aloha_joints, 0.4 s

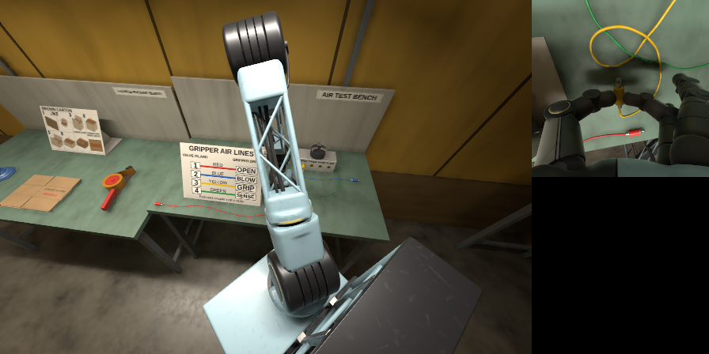R joints 18 37 -19 130 13 10 100, 450 -315 870, -3 -17 -99, -81 -57 12, 8, tips 0 -18 158, 30 94 176, 0 13 159, -30 95 177. Torso joints 560. Base. Camera 2 155 1708, 52 -41 -75, -62 -78 0
[0.309, 0.652, -0.325, 2.273, 0.219, 0.180, 1.738, 0.05, 0.000, -0.018, 0.158, 0.030, 0.094, 0.176, 0.000, 0.013, 0.159, -0.030, 0.095, 0.177, 0.560, 0.000, 0.000, 0.000]

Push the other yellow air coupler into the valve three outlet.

[0.336, 0.764, -0.295, 1.919, 0.186, 0.582, 1.785, 0.00, 0.000, 0.000, 0.147, 0.030, 0.094, 0.176, 0.000, -0.015, 0.140, -0.030, 0.095, 0.177, 0.560, 0.000, 0.000, 0.000]
